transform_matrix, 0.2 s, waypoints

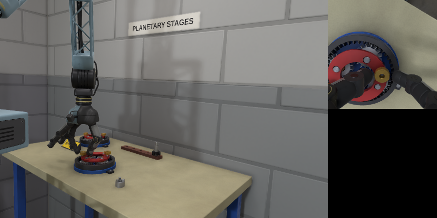R 541 9 71, 1 0 -100, -8 100 0, 30, tips 0 -28 176, 30 123 158, 0 26 178, -30 123 158. Base. Camera -239 -569 348, 94 31 -11, 32 -95 5
matrix: -0.997 -0.080 0.008 0.541 -0.080 0.997 0.003 0.009 -0.008 0.002 -1.000 0.071; gripper: 0.030; thumb: 0.000 -0.028 0.176; index: 0.030 0.123 0.158; middle: 0.000 0.026 0.178; ring: -0.030 0.123 0.158
base: 0.000 0.000 0.000

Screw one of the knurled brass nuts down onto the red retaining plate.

matrix: -0.852 -0.524 0.005 0.540 -0.523 0.852 0.006 0.009 -0.008 0.002 -1.000 0.071; index: 0.030 0.124 0.157; middle: 0.000 0.025 0.178; ring: -0.030 0.124 0.158
